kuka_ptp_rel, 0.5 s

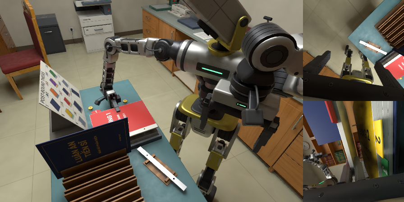R joints 19 85 -100 75 30 91 -77, 208 -408 94, 51 86 -6, -4 -5 -100, 7. L joints 129 35 -98 100 -56 99 -115, 383 128 433, 0 0 -100, 0 -100 0, 110. Torso joints 475. Base. Camera 707 123 755, -65 -41 -64, -54 84 1

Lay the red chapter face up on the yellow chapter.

R: PTP_REL {A1 0.06, A2 0.15, A3 0.07, A4 0.53, A5 -0.25, A6 -1.29, A7 -0.04}
R: GRIP(0.0)
